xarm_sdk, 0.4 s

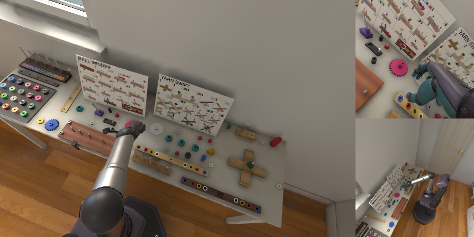R 483 114 124, 0 -1 -100, 98 17 0, 46, tips 15 16 124, 24 78 125, 6 78 125, -10 40 66, -22 39 60. Base. Camera 117 -161 1058, 50 9 -86, 33 -94 10
arm.set_servo_cartesian([483.4, 113.6, 124.4, -179.8, 0.3, 99.9])
arm.set_gripper_position(411)
arm.move_thumb(14.9, 16.4, 124.3)
arm.move_index(23.6, 77.8, 125.4)
arm.move_middle(5.9, 77.8, 125.3)
arm.move_ring(-9.8, 40.0, 66.2)
arm.move_little(-21.5, 39.1, 60.0)
base.move(0.0, 0.0, 0.0)

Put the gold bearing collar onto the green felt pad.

arm.set_servo_cartesian([464.8, 236.8, 123.8, -179.9, 0.3, 107.4])
arm.set_gripper_position(414)
arm.move_thumb(15.0, 16.6, 124.3)
arm.move_index(23.6, 78.3, 125.2)
arm.move_middle(5.8, 77.6, 125.3)
arm.move_ring(-9.8, 40.0, 66.3)
arm.move_little(-21.3, 39.1, 60.1)
base.move(0.0, -0.1, 0.0)
